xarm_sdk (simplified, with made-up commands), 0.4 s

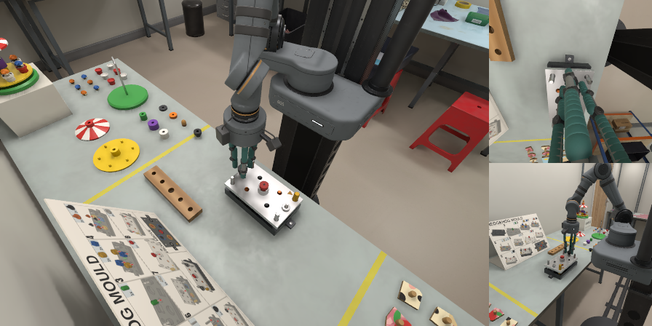R 360 7 96, 0 0 -100, -70 -72 0, 35. Base. Camera 694 293 657, -48 -41 -78, -67 74 3
arm.set_servo_cartesian([360.3, 7.1, 95.6, 179.8, 0.0, -44.3])
arm.set_gripper_position(230)
base.move(0.0, 0.0, 0.0)

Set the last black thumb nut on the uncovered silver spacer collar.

arm.set_servo_cartesian([360.4, 7.1, 98.6, 179.8, 0.4, 3.1])
